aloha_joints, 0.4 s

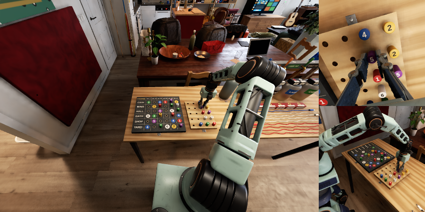R joints 26 59 21 77 -25 49 -7, 609 -140 851, -1 0 -100, 15 -99 0, 21. Torso joints 403. Base. Camera -4 144 1535, 64 8 -77, 12 -99 0
[0.458, 1.025, 0.370, 1.340, -0.428, 0.862, -0.117, 0.15, 0.403, 0.000, 0.000, 0.000]

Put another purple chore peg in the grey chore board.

[0.460, 0.996, 0.376, 1.348, -0.419, 0.882, -0.120, 0.09, 0.403, 0.000, 0.000, 0.000]
